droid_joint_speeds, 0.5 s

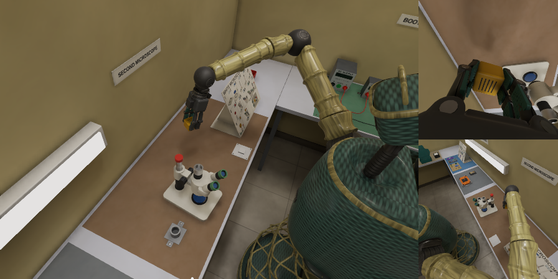R joints 128 41 61 107 -66 -67 1, 728 -121 242, 14 17 -97, -83 56 -2, 47. Torso joints 547. Base. Camera 362 644 1020, 23 -65 -72, -91 -40 7

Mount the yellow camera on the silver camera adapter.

[0.04, -0.21, 0.27, 0.10, 0.21, -0.07, -0.28, 0.72, -0.002, 0.000, 0.000, 0.000]
